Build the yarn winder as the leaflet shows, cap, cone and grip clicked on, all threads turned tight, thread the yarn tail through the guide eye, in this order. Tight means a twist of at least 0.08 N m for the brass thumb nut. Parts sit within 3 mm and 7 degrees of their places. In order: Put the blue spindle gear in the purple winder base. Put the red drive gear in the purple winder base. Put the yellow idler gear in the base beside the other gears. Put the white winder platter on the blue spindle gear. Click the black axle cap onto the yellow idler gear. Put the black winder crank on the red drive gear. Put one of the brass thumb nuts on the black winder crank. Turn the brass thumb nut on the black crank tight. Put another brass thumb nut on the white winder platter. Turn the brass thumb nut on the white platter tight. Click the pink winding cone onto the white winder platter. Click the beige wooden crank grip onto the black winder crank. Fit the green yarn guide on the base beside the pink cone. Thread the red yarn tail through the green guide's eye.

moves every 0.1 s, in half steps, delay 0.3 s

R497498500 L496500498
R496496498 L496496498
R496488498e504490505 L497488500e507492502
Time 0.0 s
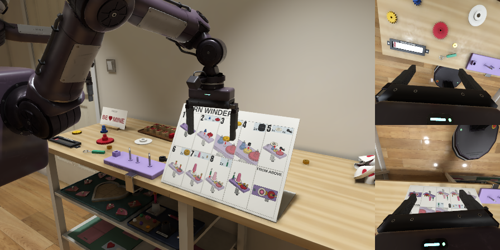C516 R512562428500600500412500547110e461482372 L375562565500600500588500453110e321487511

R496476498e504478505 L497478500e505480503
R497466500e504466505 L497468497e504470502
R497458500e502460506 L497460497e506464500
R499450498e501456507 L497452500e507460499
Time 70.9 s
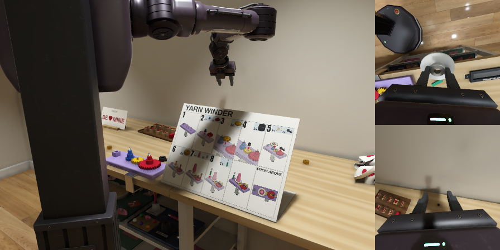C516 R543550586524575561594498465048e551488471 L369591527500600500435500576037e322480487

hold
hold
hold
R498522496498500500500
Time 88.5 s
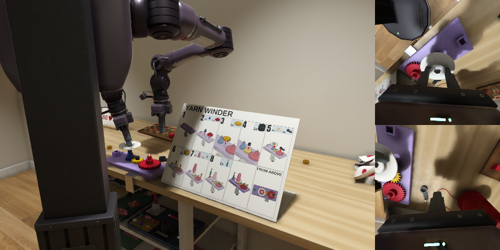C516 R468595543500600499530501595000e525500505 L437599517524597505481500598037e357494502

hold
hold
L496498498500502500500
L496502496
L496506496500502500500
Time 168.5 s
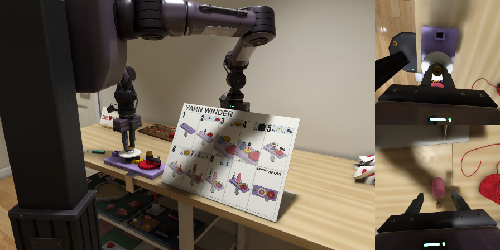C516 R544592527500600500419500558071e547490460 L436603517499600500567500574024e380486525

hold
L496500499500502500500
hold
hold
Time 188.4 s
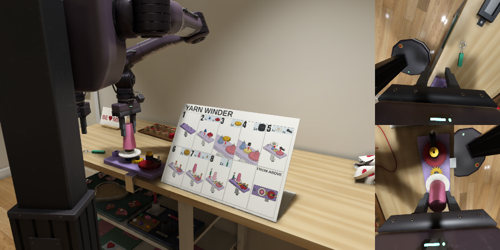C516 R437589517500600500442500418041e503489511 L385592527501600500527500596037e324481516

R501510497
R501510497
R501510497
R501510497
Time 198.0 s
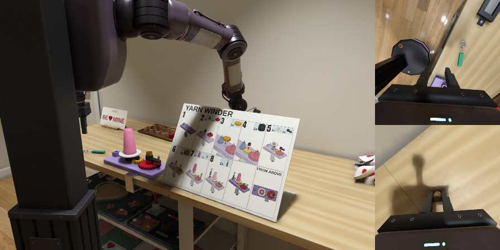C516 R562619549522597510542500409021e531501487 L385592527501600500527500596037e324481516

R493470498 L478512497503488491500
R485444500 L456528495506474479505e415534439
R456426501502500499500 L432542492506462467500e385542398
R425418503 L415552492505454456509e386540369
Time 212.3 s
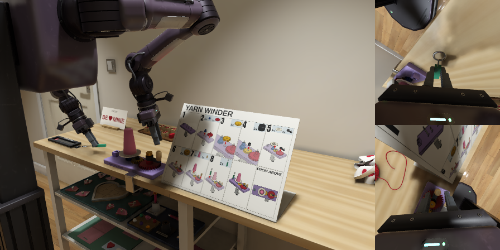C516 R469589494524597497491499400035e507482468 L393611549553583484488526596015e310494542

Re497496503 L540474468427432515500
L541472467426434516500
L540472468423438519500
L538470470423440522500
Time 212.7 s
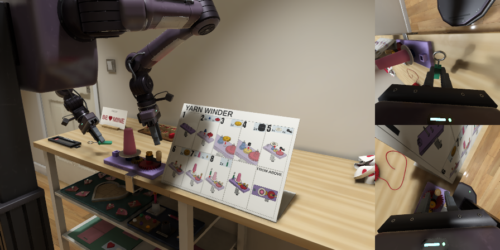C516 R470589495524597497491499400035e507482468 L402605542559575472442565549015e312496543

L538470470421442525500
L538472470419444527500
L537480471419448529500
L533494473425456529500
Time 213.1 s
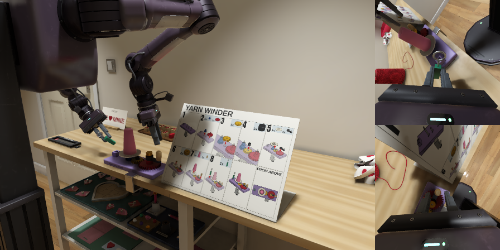C516 R469589495524597497491499400035e507481468 L411599536566565461425562476015e314499544

L520514483449470521500
L510528492474484511500
L501522496489494503500
L500506497497498500500
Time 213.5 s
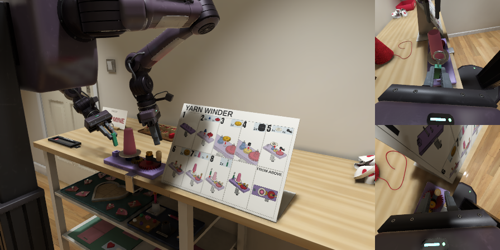C516 R469589494524597497491499400035e507481468 L419595530570553452437514424015e317504545

L500498497
L500498497501500501500
hold
hold
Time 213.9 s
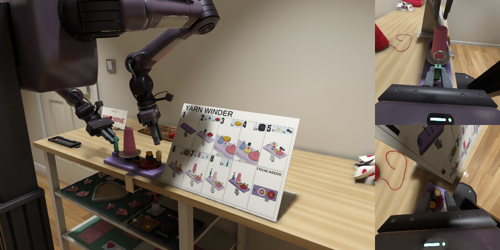C516 R469589495524597497491499400035e507481468 L420600529571550450442500418015e320508545

L500500497
L500502494
L500506494499498501500
L500510497
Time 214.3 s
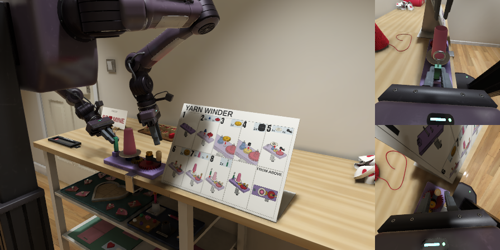C516 R469589494524597497491499400035e507481468 L420600529571550450442500418015e320507545

L500510497e513504506
L500498497e501500501
hold
hold
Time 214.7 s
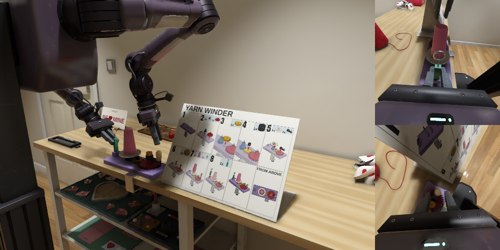C516 R469589494524597497491499400035e507481468 L420601529571550450443499418015e320508545

hold
hold
hold
hold
L500500497
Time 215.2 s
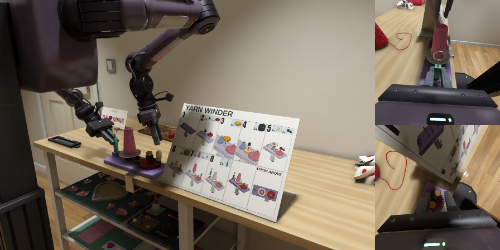C516 R470589494524597497491499400035e507481468 L420601529571550451443499418015e320508545

L501502496
L501502496
hold
hold
L501502496
L501504496
hold
L501502496
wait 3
L501504496
hold
hold
L503506497
L503504494
hold
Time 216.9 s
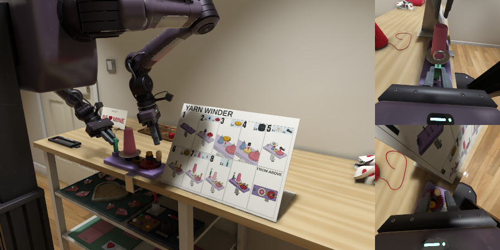C516 R469589494524597497491499400035e507481468 L420601529571550450443499418015e320508545

L501504493
L500506494
L500504494
hold
L500504497
hold
L501506499
L504504498
hold
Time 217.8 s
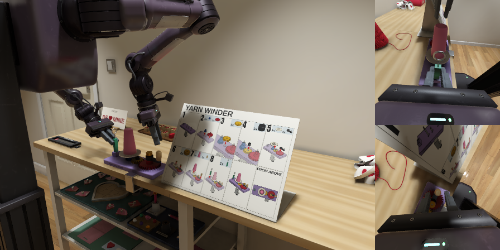C516 R469589494524597497491499400035e507481468 L420601529571550450443499418015e320508545

L506506497
hold
L507504495503500500500
L507504493
L508504491
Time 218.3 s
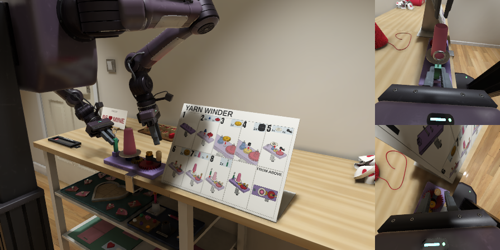C516 R469589494524597497491499400035e507481468 L420601529571550450443499418015e320508545

L505504491
L505502491
L505498491
L504500493
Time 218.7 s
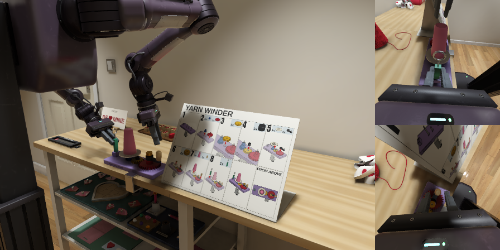C516 R469589495524597497491499400035e507481468 L420602529570551451443500418015e320508545

L503502494500500500500
L501504496
L501506496501500501500
L500506497
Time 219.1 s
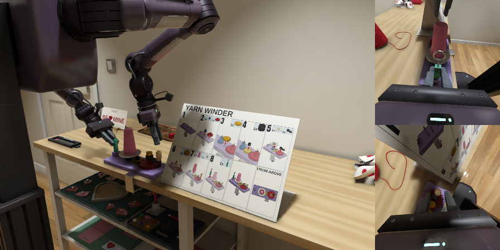C516 R469589494524597497491499400035e507481468 L420602529570552451443500418015e320508545

L500504497
L500506497501500501500
L500506497
L500506497
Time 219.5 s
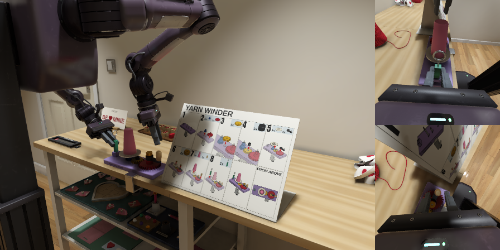C516 R470589494524597497491499400035e507481468 L420603529570552451443500418015e321509545

L500506497
L500508497
L500508497501500499500
L500506497
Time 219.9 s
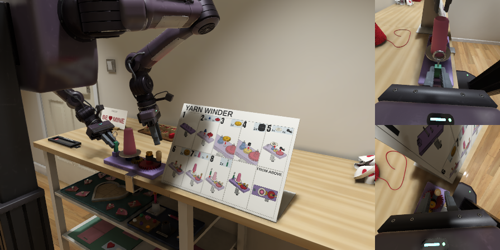C516 R470589494524597497491499400035e507481468 L420605529570553451443500418015e321510545

L500504497
L499506499
L499506499500500500500
L499508499
hold
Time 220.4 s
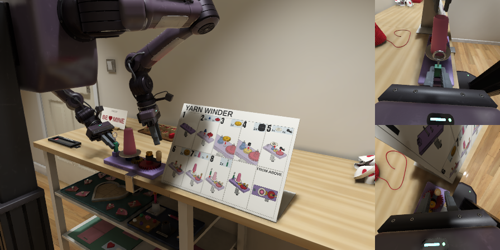C516 R469589494524597497491499400035e507481468 L420605529570552451443501418015e322510545

L500506497501498501500
L501498499500500500500
hold
hold
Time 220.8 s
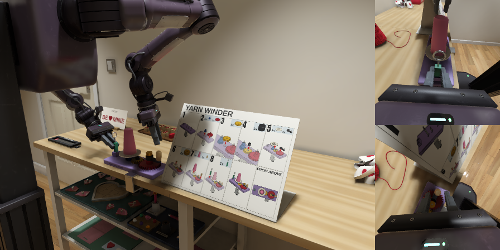C516 R469589494524597497491499400035e507481468 L419605529571550451442501418015e322511545

hold
hold
L500500497
L500502497
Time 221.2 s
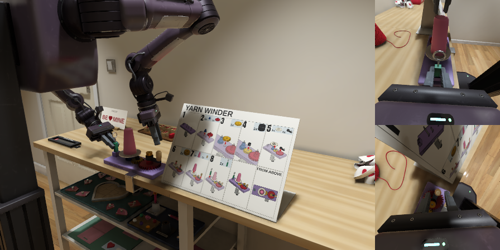C516 R469589494524597497491499400035e507481468 L420605529571550451442501418015e322511545

L500504497
L500506497
L500508497
hold
hold
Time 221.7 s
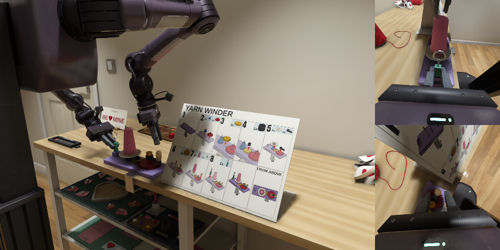C516 R469589494524597497491499400035e507481468 L420605529571550450442501418015e322511545

hold
L501498499500500500500
hold
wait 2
L500498497500500500500
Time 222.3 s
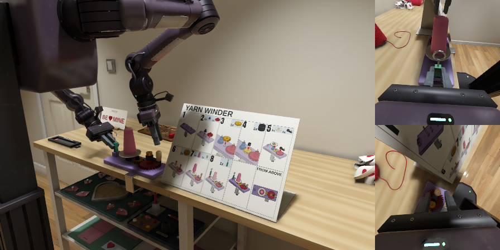C516 R470589495524597497491499400035e507481468 L420605529571549450442501418015e322511545

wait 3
L500500497500500500514
hold
hold
L500498497
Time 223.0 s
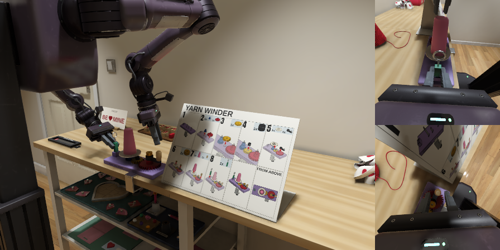C516 R470589494524597497491499400035e507481468 L420605529571549450442500418015e322511545

hold
hold
R498500493500502500500 L499498499
R490500475503510503500 L483492509504500501500
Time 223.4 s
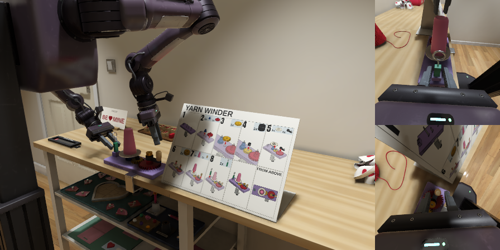C516 R469589494524597497491499400035e507481468 L419605529571549450442500418029e322511545

R485500451507520504500 L469484523509502502505
R498500422509532505500 L471482541529512510500
R515502403509540505500 L486486557555526517511
R536502398509544508500 L510496566568540524500
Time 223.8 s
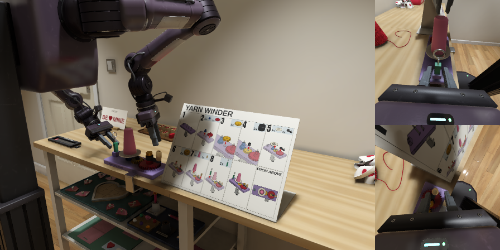C516 R468589489522598498483502401035e509482466 L416604532570551451442502419029e319508544

R555504401509546508500e560494368 L529508569568546529506
R564504409509544508500e549490342 L536510573565550532500
R564502418506542508500e530494324 L532508572558552534504
R566500425506542508500e508496313 L526504567550552534500
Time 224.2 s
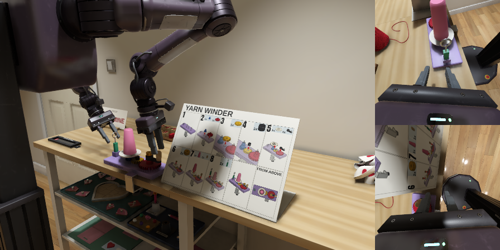C516 R473590470517599498456506411035e518484451 L416603544552577463424522439045e321502548

R567500429505542507500 L522502565543550536500
R572502433505542507500 L517498559536544535500
R579502437505544507500 L512496546525536529500e599480507
R587502446503544508500 L507496531517524520500
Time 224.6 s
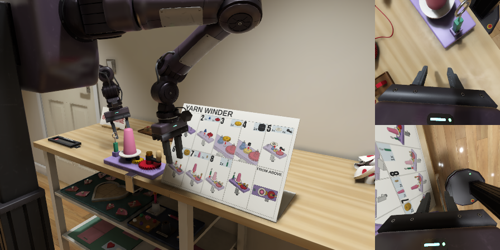C516 R490590451509600499426506433035e523483402 L423605562515598489402514488049e349498558

R592502462503544508500e462508438 L504498514508512510500
R587500482500540506500
R565498503499530504500 L496502502
R543496515500520503500
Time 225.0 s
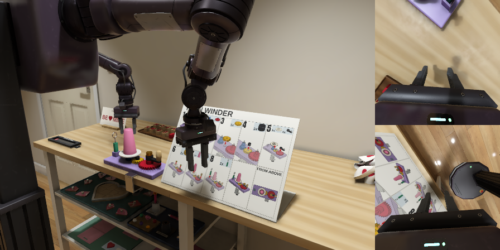C516 R506591441503600500409503458035e511487377 L425604569499600500400499508049e363495559

R517498508
R500498500501502499500
hold
R497498497
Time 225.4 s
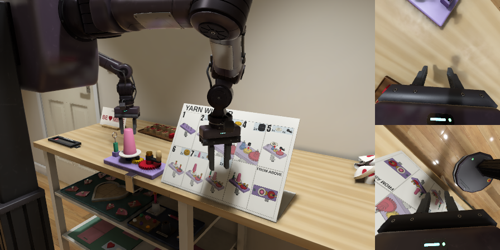C516 R520591441499600500403499477035e511486376 L425604570499600500400499508049e364495558

hold
R497500500
R496500502 L496502502
hold
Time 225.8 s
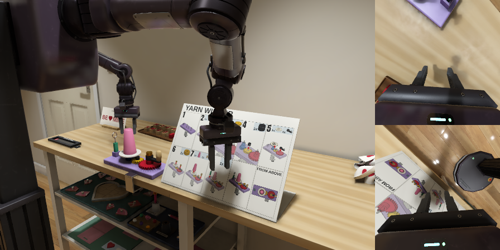C516 R520591441500600500403500477035e510486376 L425604569499600500400499508049e364495558

hold
hold
L497500500 B500500498
B501499489
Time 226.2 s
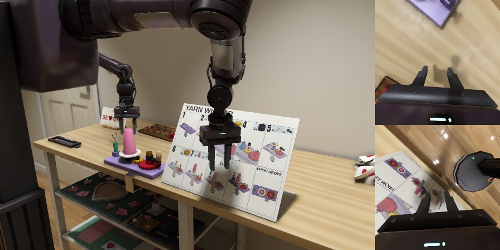C516 R519591441500600500403500477035e511486376 L425605569499600500400499508049e364495558

B502499475
R499500499 B504498461
B505497449
B506497439
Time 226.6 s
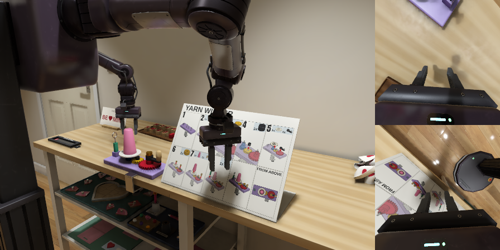C516 R520591438500600500402500480035e510486375 L428605569499600500401499511049e366495559

B506497433
B506496430
B506496430
B506496433
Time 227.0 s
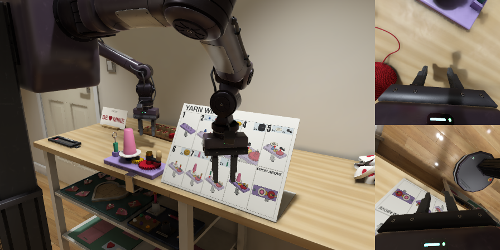C516 R520592415500600500400500499035e498486353 L456605561499600500405499530049e394495563

B506497439
B505497449
B504498460
B503499473
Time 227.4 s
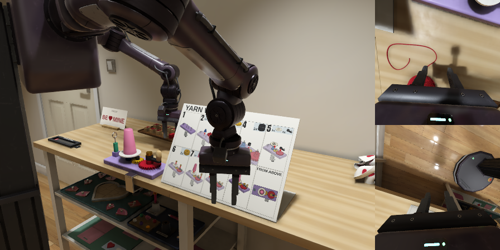C516 R516591393500600500402500518035e485486338 L480605548499600501412499547049e417495562

B501499486
L495498503500500498500
hold
L498498500
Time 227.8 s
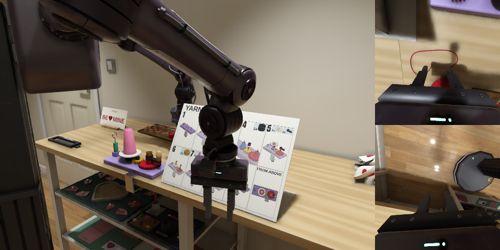C516 R512592380500600500404500528035e473486328 L494605539499600501418498557049e434495559

hold
hold
hold
hold
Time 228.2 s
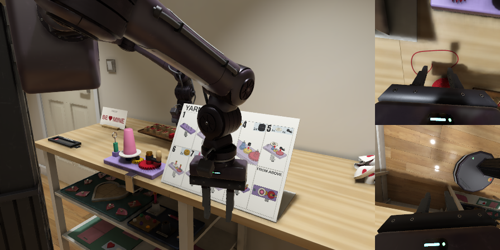C516 R512591380500600500404500529035e472486328 L493605539500600501418499557049e435495559

hold
L514500509500500500491
L533504516498500500474
L547524521
L548544523498500500470
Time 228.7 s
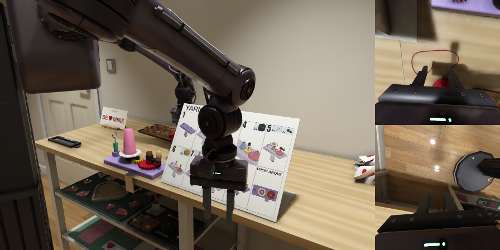C516 R512591380500600500404500529035e472486328 L494605538500600501418499557049e435495559

L531552515
L513552507500502498500
L499544504
L495534503
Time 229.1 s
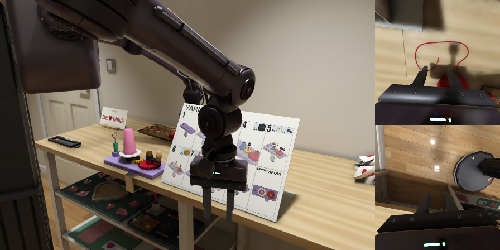C516 R512591380500600500404500529035e472486328 L503610543499600500418499557042e442499552

L498520502
L498508500
hold
hold
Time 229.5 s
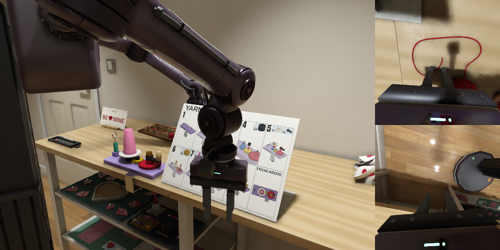C516 R512591380500600500404500529035e472486328 L505621544500600500418500557019e445506546

L498504500500500500481
hold
hold
hold
hold
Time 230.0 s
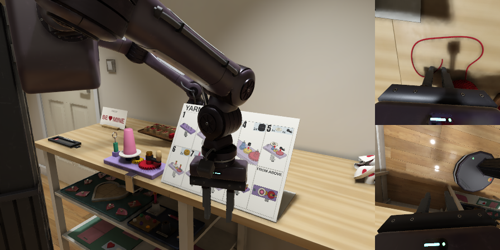C516 R512591380500600500404500529035e473486328 L505621544500600500418500557019e445507546

hold
hold
hold
hold
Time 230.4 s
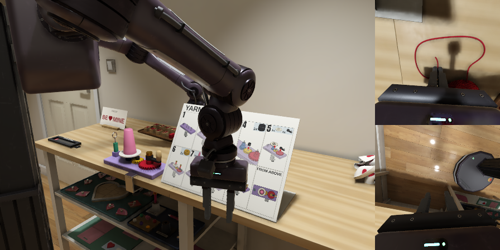C516 R512592380500600500404500529035e473486328 L506621543500600500418500557001e446507546

L491480502
L490454500498496502500
L485430495495480497500
L471424483489460495500
L445436469482442496500e427478560
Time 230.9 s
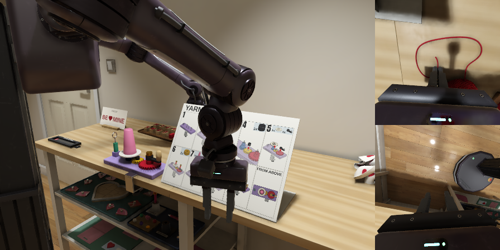C516 R512592380500600500404500529035e473486328 L505618543500600500418500557001e445506547

L424452456477428495500e406490561
L413460450474424498500
L413460450471424502500
L422460454470430504500
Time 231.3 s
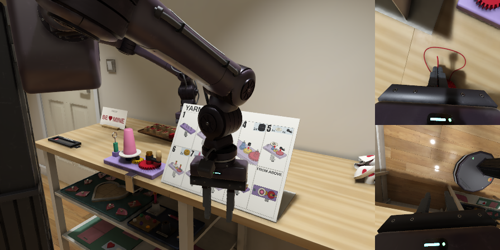C516 R512591380500600500404500529035e472486328 L495603537507599489402508517001e427498563

L433464461474440505500
L447470470480454506500
L464478480485468505500
L482490488491484502500
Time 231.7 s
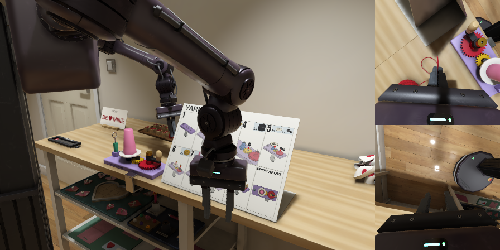C516 R512591380500600500404500529035e473486328 L478594527515596475407505463001e404498571

L493498496
L498500500498500500500
hold
hold
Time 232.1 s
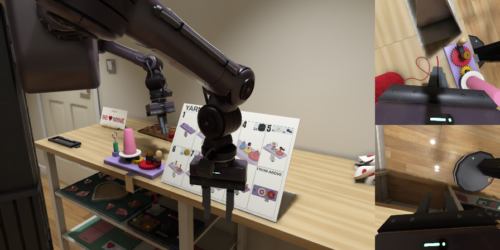C516 R512591380500600500404500529035e473486328 L473591524517594471414500449001e398497571

L496498499
hold
hold
hold
